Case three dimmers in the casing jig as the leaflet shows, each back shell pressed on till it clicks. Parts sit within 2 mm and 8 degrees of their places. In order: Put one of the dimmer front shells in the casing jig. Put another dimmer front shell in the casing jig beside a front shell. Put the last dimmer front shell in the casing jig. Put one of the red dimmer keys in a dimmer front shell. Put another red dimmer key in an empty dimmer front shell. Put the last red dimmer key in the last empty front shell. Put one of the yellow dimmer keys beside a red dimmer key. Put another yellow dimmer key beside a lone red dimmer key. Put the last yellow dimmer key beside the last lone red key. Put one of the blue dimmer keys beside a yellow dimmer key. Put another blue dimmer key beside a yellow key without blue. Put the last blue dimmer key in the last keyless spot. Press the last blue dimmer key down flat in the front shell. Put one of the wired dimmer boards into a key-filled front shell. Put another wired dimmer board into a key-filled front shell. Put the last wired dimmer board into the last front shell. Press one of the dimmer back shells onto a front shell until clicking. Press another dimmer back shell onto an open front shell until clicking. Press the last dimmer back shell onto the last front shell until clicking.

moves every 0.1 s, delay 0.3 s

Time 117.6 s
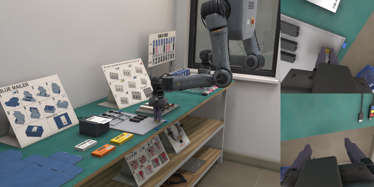C514 R613643862500600500549500587094e676588797 L527664742500600500594500465013e608594708

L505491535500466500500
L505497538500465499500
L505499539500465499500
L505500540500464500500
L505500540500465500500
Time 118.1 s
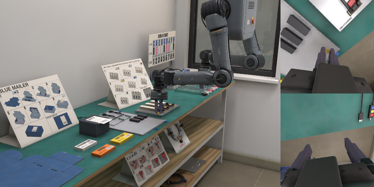C514 R613643862500600500549500587094e676588797 L529656751500600500600500503013e608594710

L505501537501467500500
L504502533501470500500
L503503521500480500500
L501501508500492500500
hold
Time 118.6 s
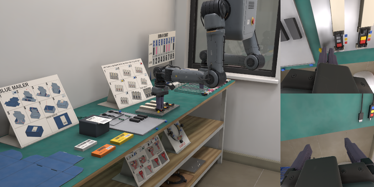C514 R613643862500600500549500587094e676588797 L532656775500600500571500570007e597596712

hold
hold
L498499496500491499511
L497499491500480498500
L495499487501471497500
